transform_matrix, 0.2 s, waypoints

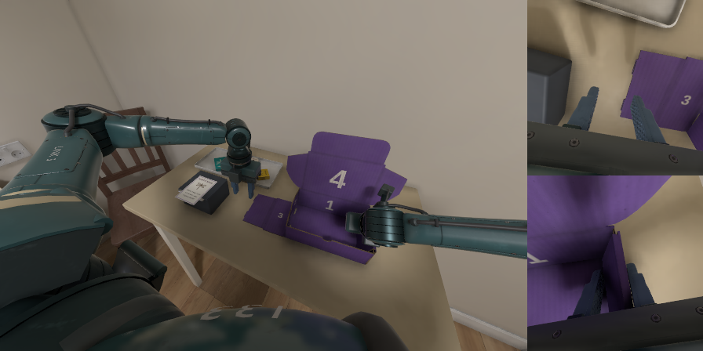R 507 -71 34, 63 -4 -78, 14 -98 17, 32. L 434 297 61, 0 -1 -100, 12 -99 1, 45. Base. Camera 104 41 471, 68 37 -64, 48 -88 0
right matrix: 0.766 0.140 0.628 0.507 0.212 -0.976 -0.042 -0.071 0.607 0.165 -0.777 0.034; gripper: 0.032
left matrix: 0.993 0.119 -0.003 0.434 0.119 -0.993 -0.006 0.297 -0.003 0.005 -1.000 0.061; gripper: 0.045
base: 0.000 0.000 0.000

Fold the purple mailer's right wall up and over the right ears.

right matrix: 0.761 0.138 0.634 0.507 0.243 -0.966 -0.082 -0.072 0.602 0.217 -0.769 0.035; gripper: 0.024
left matrix: 0.993 0.114 -0.004 0.433 0.114 -0.993 -0.005 0.298 -0.005 0.005 -1.000 0.061
